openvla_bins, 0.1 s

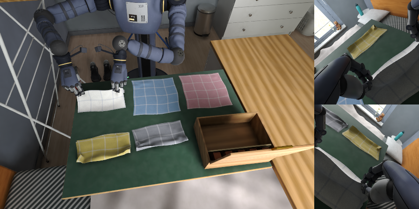R -385 -68 910, 9 57 81, 26 77 -58, 0, tips 17 47 121, 23 59 124, 5 57 123, -10 43 56, -22 41 51. L -207 -85 923, -10 59 80, 2 -80 59, 0, tips 16 -44 122, 23 -57 125, 6 -56 124, -11 -43 56, -22 -42 50. Base. Camera 799, 0 -58 -82

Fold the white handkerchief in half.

128 123 122 128 127 128 0 128 128 128 128 128 128 128 128 128 128 128 128 128 128 128 128 122 122 129 129 129 0 128 128 128 128 128 128 128 128 128 128 128 128 128 128 128 128 128 128
